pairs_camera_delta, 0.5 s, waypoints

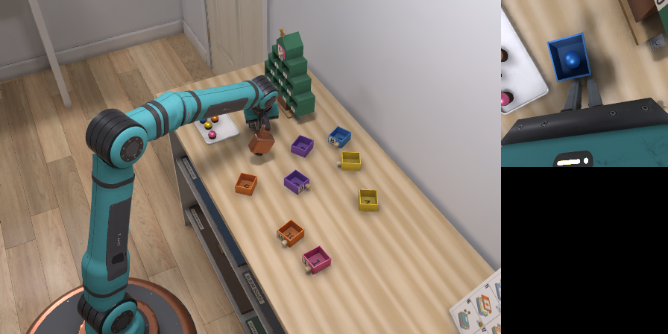R 35 -145 1950, 0 39 92, 98 -17 7, 12. Base. Camera 1322, -3 -70 -71

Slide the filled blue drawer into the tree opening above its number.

position x=-17 y=-15 z=-19 rotation rx=+1.2 ry=-15.4 rz=-20.3 grip=-12 | base forward=+0 left=+0 turn_left=+0.0
